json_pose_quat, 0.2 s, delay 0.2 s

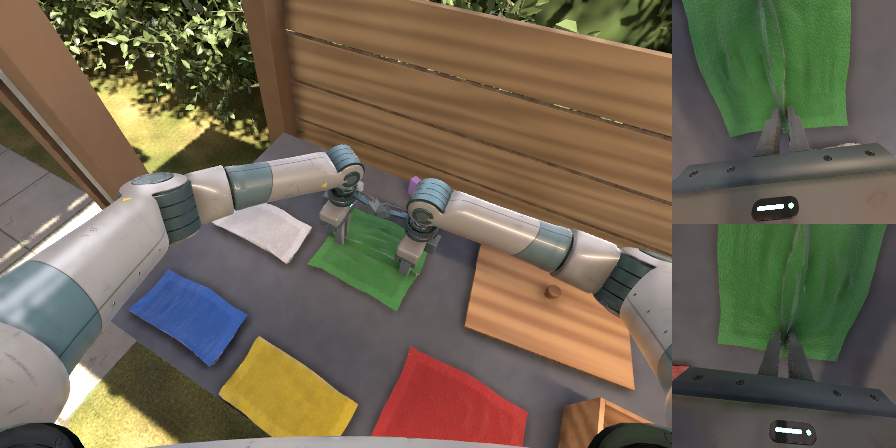R 524 -176 16, 1 0 -100, 87 -49 1, 13. L 615 -15 16, 1 0 -100, -87 49 -1, 13. Base. Head 0 54. Camera 129 -2 756, 58 0 -81, 0 -100 0
{"right": {"position": [0.524, -0.176, 0.016], "rotation": [0.002, 0.864, 0.503, 0.004], "gripper": 0.013}, "left": {"position": [0.615, -0.015, 0.016], "rotation": [0.003, -0.503, 0.864, -0.002], "gripper": 0.013}, "base": [0.000, 0.000, 0.000], "head": [0.000, 0.948]}

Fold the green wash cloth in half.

{"right": {"position": [0.522, -0.175, 0.013], "rotation": [-0.001, 0.864, 0.503, 0.000], "gripper": 0.006}, "left": {"position": [0.613, -0.014, 0.012], "rotation": [0.002, -0.503, 0.864, -0.001], "gripper": 0.008}, "head": [-0.002, 0.949]}
